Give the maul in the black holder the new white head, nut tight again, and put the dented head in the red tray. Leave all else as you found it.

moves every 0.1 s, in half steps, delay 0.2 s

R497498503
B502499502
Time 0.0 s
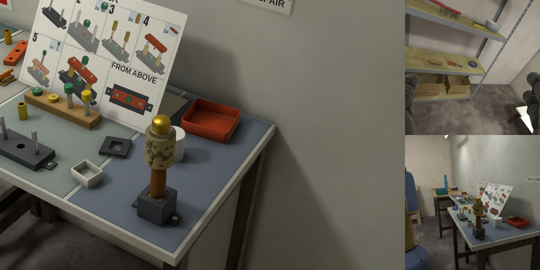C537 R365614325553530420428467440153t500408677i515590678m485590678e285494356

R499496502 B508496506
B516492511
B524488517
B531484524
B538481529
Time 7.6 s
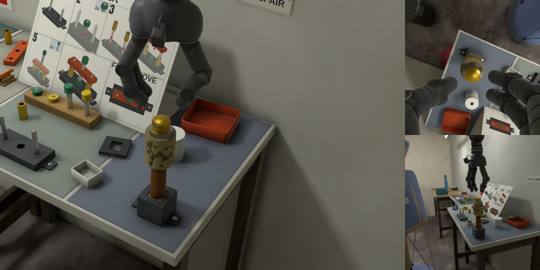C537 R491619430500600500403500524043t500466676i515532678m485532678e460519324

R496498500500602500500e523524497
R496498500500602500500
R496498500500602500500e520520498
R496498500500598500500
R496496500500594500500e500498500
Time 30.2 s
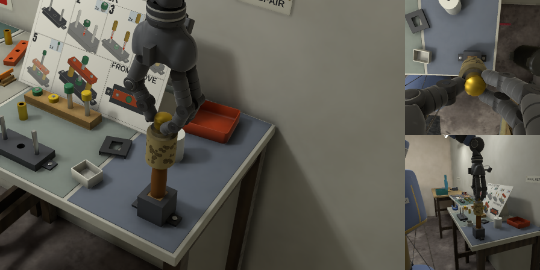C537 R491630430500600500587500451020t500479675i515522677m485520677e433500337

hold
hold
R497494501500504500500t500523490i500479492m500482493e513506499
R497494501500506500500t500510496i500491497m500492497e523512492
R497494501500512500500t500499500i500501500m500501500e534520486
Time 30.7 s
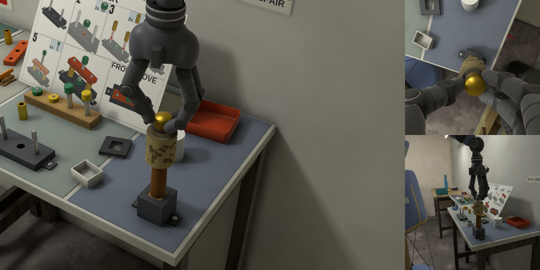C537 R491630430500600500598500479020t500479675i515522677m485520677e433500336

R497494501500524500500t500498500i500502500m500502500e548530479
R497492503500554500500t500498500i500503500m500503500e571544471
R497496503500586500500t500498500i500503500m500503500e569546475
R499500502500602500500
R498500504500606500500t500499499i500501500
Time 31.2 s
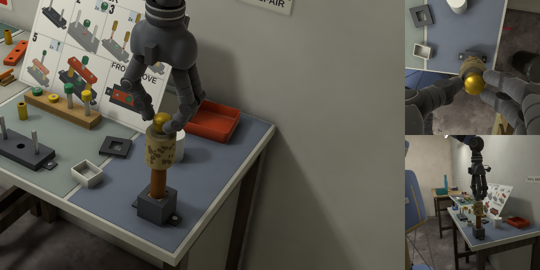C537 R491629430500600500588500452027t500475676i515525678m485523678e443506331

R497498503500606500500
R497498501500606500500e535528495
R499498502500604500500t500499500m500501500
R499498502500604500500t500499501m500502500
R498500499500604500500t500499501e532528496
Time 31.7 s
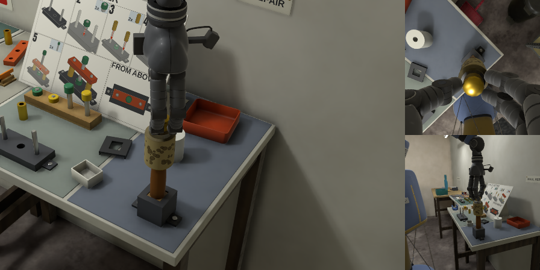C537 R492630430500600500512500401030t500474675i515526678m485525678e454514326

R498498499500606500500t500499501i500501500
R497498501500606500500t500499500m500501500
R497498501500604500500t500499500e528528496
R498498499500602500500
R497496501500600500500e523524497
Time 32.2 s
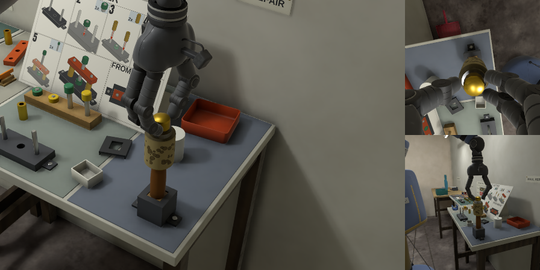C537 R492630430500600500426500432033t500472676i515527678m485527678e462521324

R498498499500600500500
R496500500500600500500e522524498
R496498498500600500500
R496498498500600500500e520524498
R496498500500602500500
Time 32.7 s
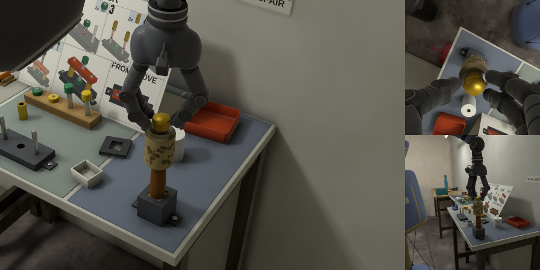C537 R492630430500600500401500516033t500472676i515527678m485527678e468527322

R496498500500602500500e520522500
R496498500500600500500
R496498500500600500500e518520499
R496498500502598501500e512514498
R496498500500596500500e496494500
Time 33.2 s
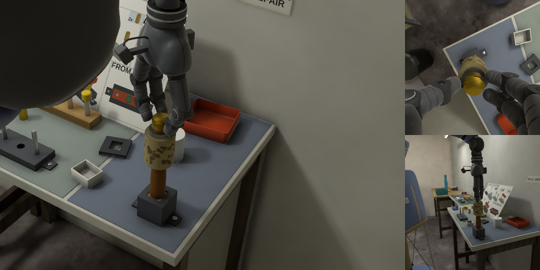C537 R492630429500600500452500588033t500472676i515527678m485527678e472533322

R496498500500594500500e496496500
R495498502500596500500
R497498503500598500500e516520498
R497498501500598500500e497496501
R495498502500596500500e491488501
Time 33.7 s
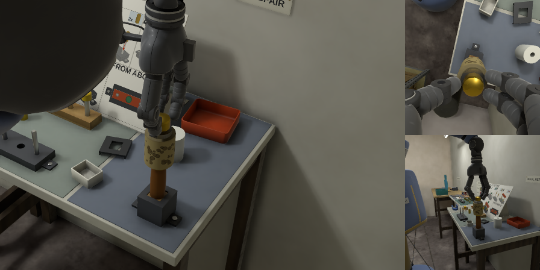C537 R491630429500600500536500593033t500472676i515527678m485527678e473534322

R493496501501582498500
R497498501500548500500
hold
R497498501500502500500
hold
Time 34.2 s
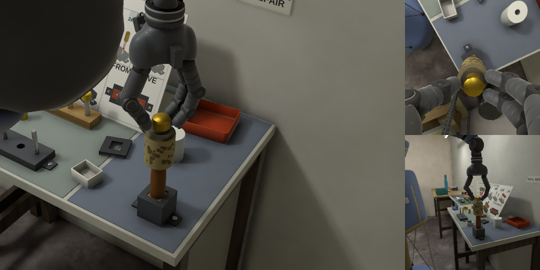C537 R491630430500600500585500553033t500472676i515527678m485527678e473533322

hold
hold
R499498502500498500500t500501500i500499500m500499500e494494500
R500498500500494500500t500509500i500490500m500490500e489486500
R498498499500488500500t500503499i500497499m500498499e491488501
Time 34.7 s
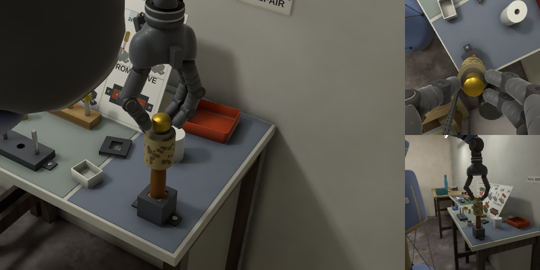C537 R491630430500600500585500552033t500472676i515527678m485527678e473534322

R497496501500476500500t500512496i500491497m500492497
R497498501500448500500t500521491i500485494m500486494
R499496502500418500500t500527487i500480492m500480492e487486499
R498494499501402498500
R498494499500400500500t500527488i500478492m500478492e482480501
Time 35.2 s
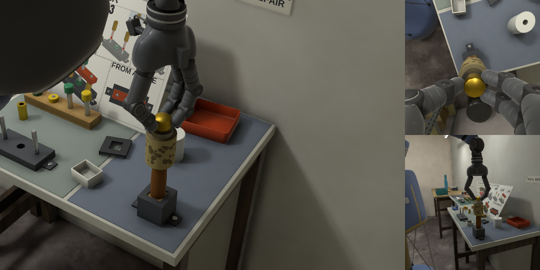C537 R491630430500600500567500574021t500478675i515521677m485522677e471531322

R497494501500400500500t500526488
R499494502498398499500e480480507
R499494502500398500500i500479492
R500494500500400500500e478478506
R500494500500400500500
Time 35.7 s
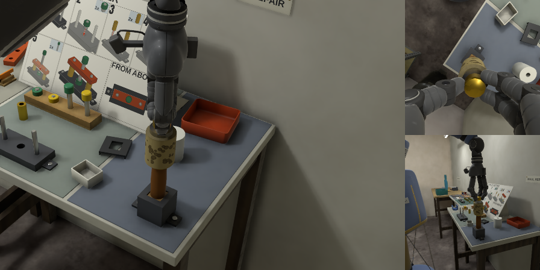C537 R492630430500600500492500600020t500479675i515521677m485521677e466525323

R499492502499398497500
R498494504499396497500e473474513
R497492503498394499500
R497492501500394500500e470474514
R499494502501394498500e471476512
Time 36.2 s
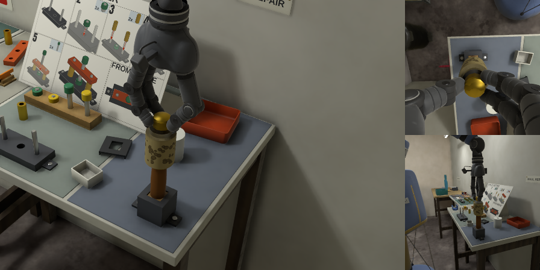C537 R492630430499600500411499546020t500479675i515520677m485521677e460519324

R497492501501394498500
R497492503501396498500
R497492503501396498500e466474519
R497492503499394497500
R495490502499394497500
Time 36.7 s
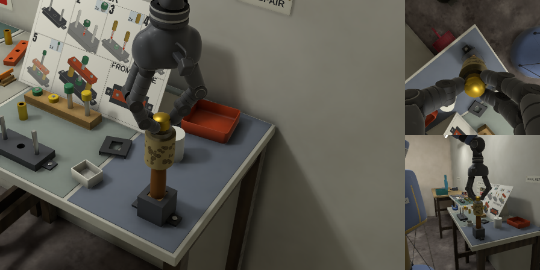C537 R492630430499600500411499455020t500479675i515520677m485521677e452513327

R495492502500394500500e467476517
R498492499500394500500e464476518
R497492501501396498500e462476519
R496492500501396498500e464478518
R496490500500394500500e464478520
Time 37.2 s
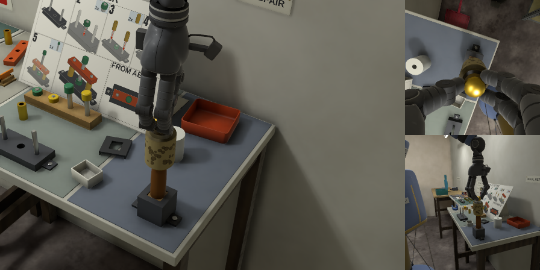C537 R492630430499600499485499401020t500479675i515520677m485521677e442505333

R496490500500394500500e474484515
R496490500500398500500e487494505
R496492498500400500500e498500499
R496492498500400500500e503502499
R496492500500402500500e504502500
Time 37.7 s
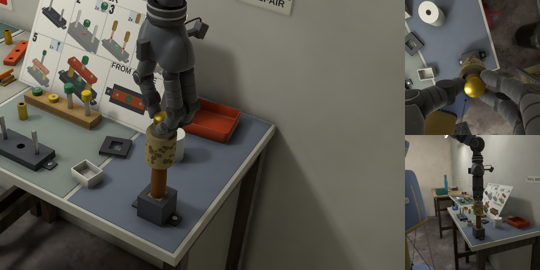C537 R491630430500600499570500429020t500479675i515520677m485521677e434500337

R496492500500430500500e504502500
hold
R497494501500494500500
hold
Rt500525489i500480492
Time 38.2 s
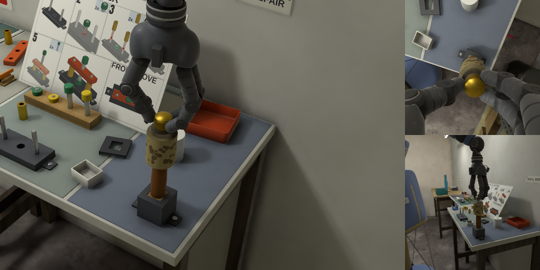C537 R491630430500600500598500479020t500479675i515520677m485521677e433500336

R497494501500502500500t500512496i500490497m500490497
R497492501500504500500t500499500i500500501m500500501e516510494
R497492501500510500500t500499500i500502500m500502500e530516486
R497494501500516500500t500498499i500502499m500502499e541524480
R497496501500542500500i500502499m500502499e566540471
R497498501500576500500e573548470
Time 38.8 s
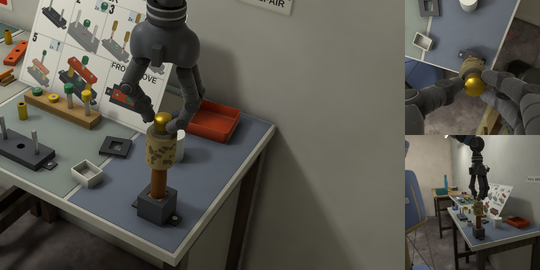C537 R491629430500600500597500476024t500476676i515522678m485523678e436502335

R499500502500598500500
R498500504498604499500
R497498503500604500500
R497498503500604500500
R498498499500606500500e533528494
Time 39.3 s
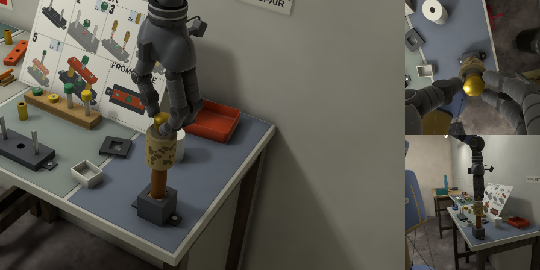C537 R492629430500600500569500428027t500475675i515524677m485525677e450511328

R497498501500606500500
R497498501500606500500
R500498500500604500500e532528496
R500500500500604500500
R497498501500604500500e528526496
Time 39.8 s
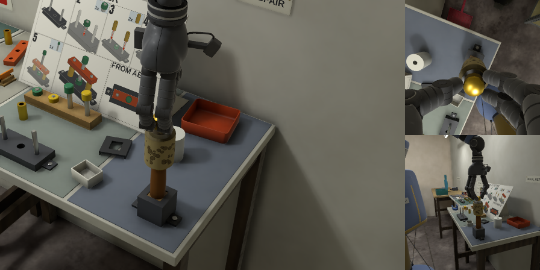C537 R492629430500600500472500404027t500475675i515524677m485525677e459518325

R497498501500602500500
R498498499500602500500t500500501i500501500e525524497
R496498498500600500500
R496498500500600500500i500501500
R498498499500600500500t500499500i500501500e522526498
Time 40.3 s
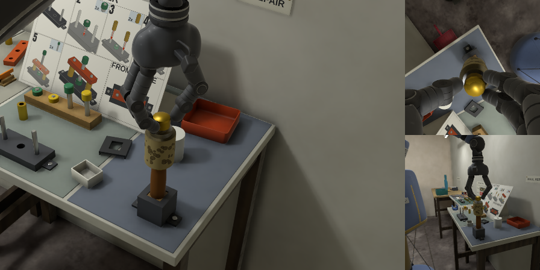C537 R492629430500600500406500465028t500475675i515524677m485525677e465524323

R497498501500600500500t500498500m500501500
R496498500500600500500i500501500e518522499
R496498500500602500500
R496498500500602500500t500499501i500501501m500501501e520522498
R496498500500600500500t500499501
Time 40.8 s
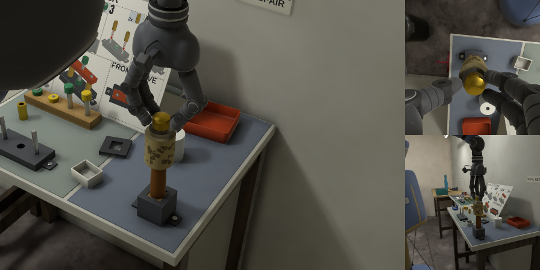C537 R492629430500600501410500544030t500474676i515526677m485526677e470530322

R496498500500598500500t500499501e516520498
R496500500500598500500t500499500e498498499
R496498500500594500500e491490501
R493494501500592500500i500501500
R496498500500592500500e514518497
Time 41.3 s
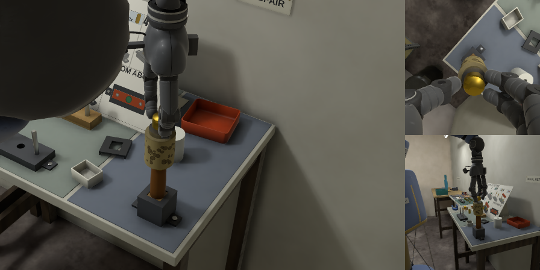C537 R492630429500600500488500599033t500472677i515527678m485527678e473534322

R497500501500594500500e500500500
R497498501500594500500e491490501
R495496502500592500500
R495496502501568498500e510510498
R497500501501534498500
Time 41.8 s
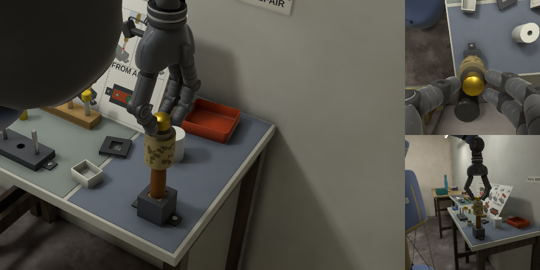C537 R492630429500600500565500576034t500471676i515528678m485527678e472532322

R497498501
hold
hold
hold
R497498501500496500500t500505500i500495500m500495500e496496500
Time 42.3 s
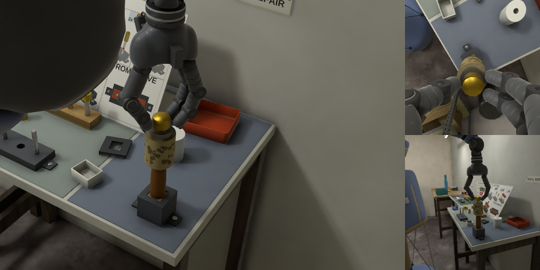C537 R491630430501600500586500552034t500471676i515528678m485527678e473533322

R497498501500494500500i500497500m500497500e489488500
R496496500500488500500t500508498i500493498m500494498e489490500
R496496500500476500500t500516493i500487495m500487495
R498496499500446500500t500525488i500480492m500480492
R500496500500418500500t500526487i500479492m500480492e489484500
R500494500500404500500t500527488i500478492m500479492
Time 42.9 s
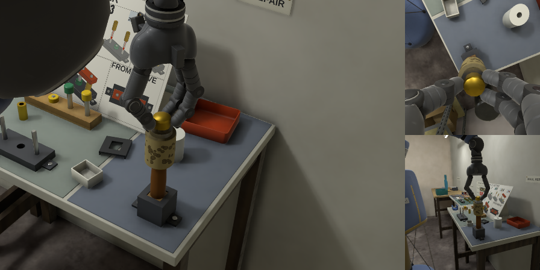C537 R491630430500600500580500560022t500477675i515522677m485522677e471531322

R497494501500400500500e481478503
R497494501500398500500
R498494499498398499500
R500494500498400499500e480480507
R499494502498400499500
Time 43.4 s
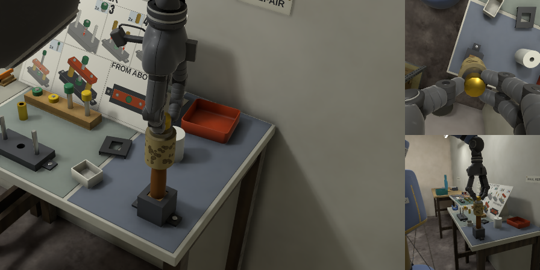C537 R492630429500600501510499599020t500479675i515521677m485521676e467526322

R498492504500398500500e476476510
R499492502500398500500e475476509
R499494502501396498500e474476511
R497492501499396497500
R497492501499394497500
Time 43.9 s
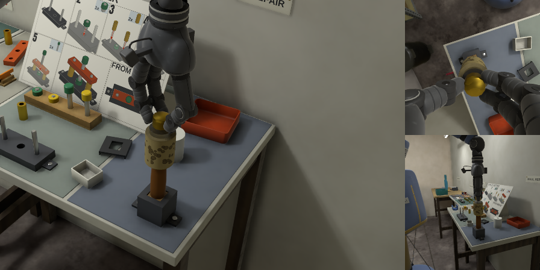C537 R492630430499600500428499569020t500479675i515521677m485521677e461520324

R497492503498394499500e472474515
R497492503500394500500e467472517
R497492501500394500500e467472517
R497492501501394498500e468474515
R497492501501396498500e468476515
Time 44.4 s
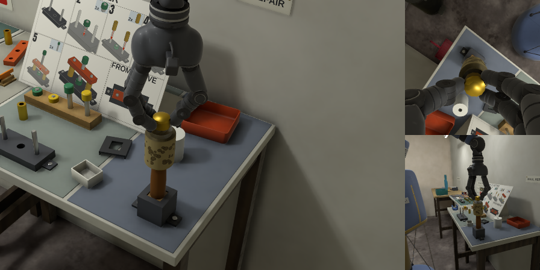C537 R492630430499600500402499482020t500479675i515521677m485521677e453514327

R497492503501396498500e467476517
R495492502501394498500e466476519
R496492500501394498500e464476518
R496492500501394498500
R496490500500394500500
